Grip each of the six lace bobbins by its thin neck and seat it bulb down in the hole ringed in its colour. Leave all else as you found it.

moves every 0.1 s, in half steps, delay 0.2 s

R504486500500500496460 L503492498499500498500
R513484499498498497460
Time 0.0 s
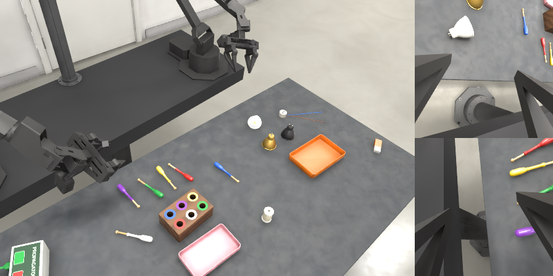C546 R446688406539567563572521434066 L541676500510570430417467455066

R524482498495494496460
R532486496485482490500
R533496493471464484500
R533508493456448479500
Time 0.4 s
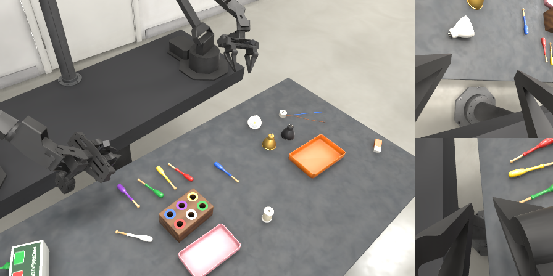C546 R447687406537569562574519435020 L541677500510571430417467455066

R535516492444438474500
R536520496440432472500
R535520497438430471500
R535520497438432471500
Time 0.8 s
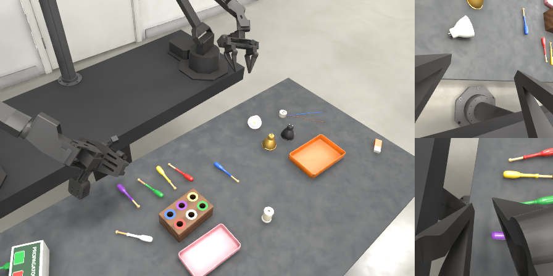C546 R451691405528580553591495460020 L541677500510571430417467455066

R535518497438432471500
R535518497438432471500
R534516495437430469500
R531520494438430471500
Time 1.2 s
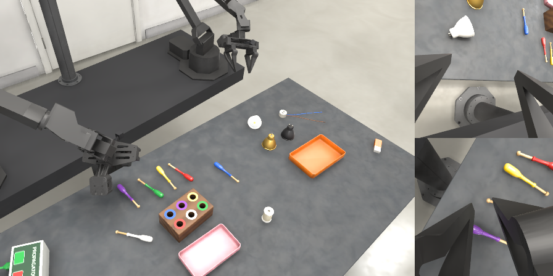C546 R455696404523592533597475503020 L541677500510571430417467455066

R527524494438430471500
R526526497441432473500
R524526498444436474500
R521528500451442477500
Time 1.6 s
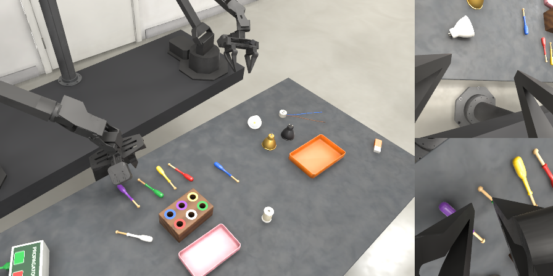C546 R458701403528595511582470548020 L541677500510571430417467455066

R521526500457452481500
R519524501469464485500
R519520501
R514512501492490493500
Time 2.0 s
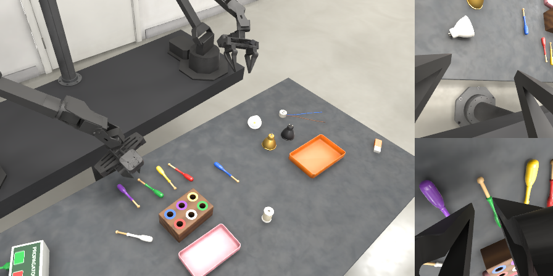C546 R461706403537593496562478575020 L541677500510571430417467455066

R512504500
hold
hold
hold
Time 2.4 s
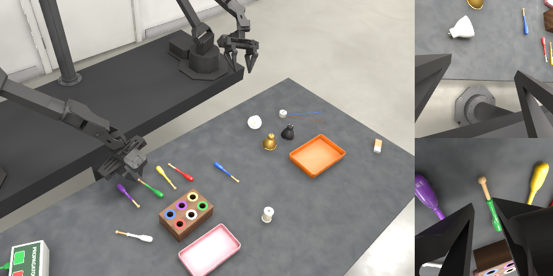C546 R462709403538592494559480579020 L541677500510571430417467455066

R510496506500496496500
R515500510500494496500
R519506513500492496500
R521510513
R525512511501494493500
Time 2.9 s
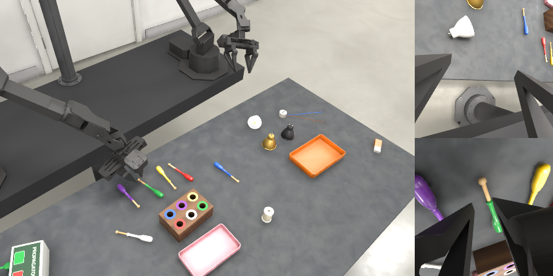C546 R462710403538592495558481579020 L541676500510571430417467455066

R525512509
R526506506501498493500
R524500502
hold
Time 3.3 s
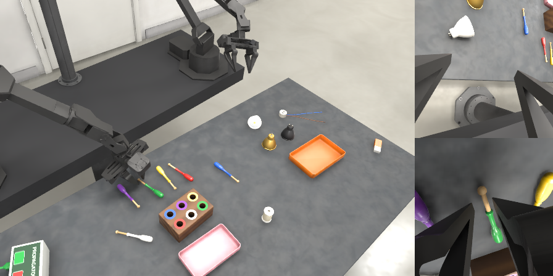C546 R464715404539592495555481581020 L541676500510571430417467455066

hold
hold
R519494501502500495479
hold
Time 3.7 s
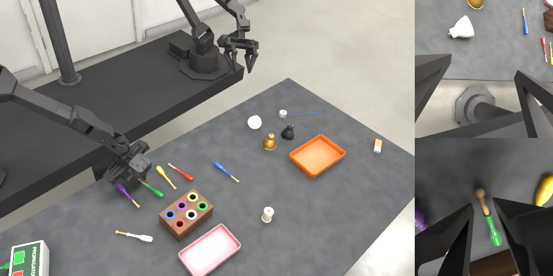C546 R464715405539592495555481581021 L541676500510571430417467455066

hold
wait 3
R515464503499496494500
R518438504492488491500
R522414499480470488500
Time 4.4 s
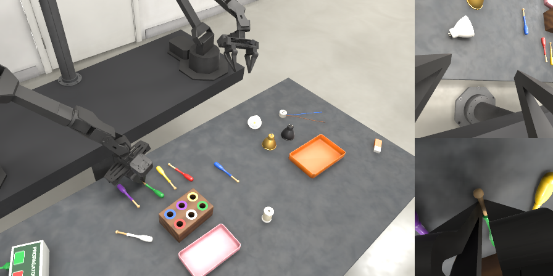C546 R465715405540592496555480581004 L541676500510571430417467455066

R530392497469452485500
R539386492457438485500
R545392486449432487500
R547400482443430488500
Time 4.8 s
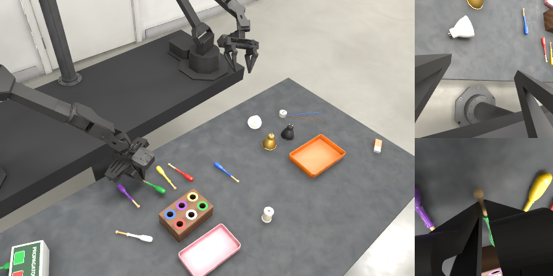C546 R466709404541591492539490591004 L541676500510571430417467455066

R547410482441428489500
R547426485441428492500
R547440485439430498500
R547444482437432499500
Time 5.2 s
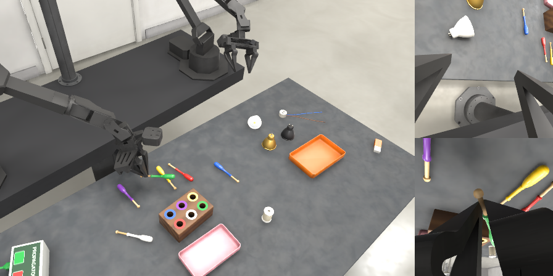C546 R471700400547586482499521598004 L541676500510571430417467455066

R547446478436432500500
R547450478434434501500
R550450479432434502500
R552452482432436502500
